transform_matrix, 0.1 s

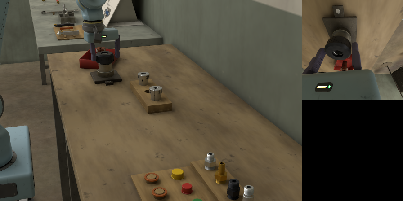R 417 200 79, 0 0 -100, -98 -19 0, 72. Camera 202 -1179 489, 26 89 -38, 96 -28 -1
matrix: 0.186 -0.982 0.001 0.417 -0.982 -0.186 -0.005 0.200 0.005 0.000 -1.000 0.079; gripper: 0.072

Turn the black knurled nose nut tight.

matrix: 0.555 -0.832 0.003 0.422 -0.832 -0.555 -0.004 0.187 0.005 0.000 -1.000 0.079
